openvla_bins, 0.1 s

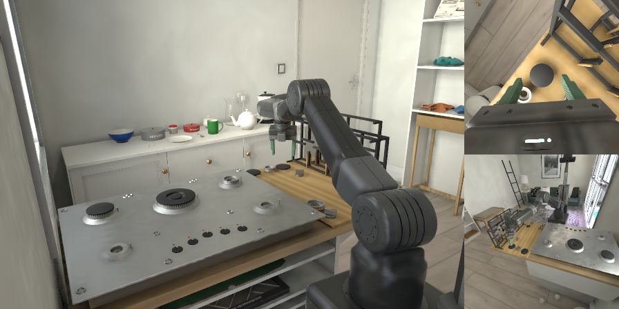R 221 -10 1462, 10 85 52, 96 4 -27, 76. Base. Camera 519, -4 -95 -30

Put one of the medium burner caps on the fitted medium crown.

128 128 128 128 128 128 176 128 128 128
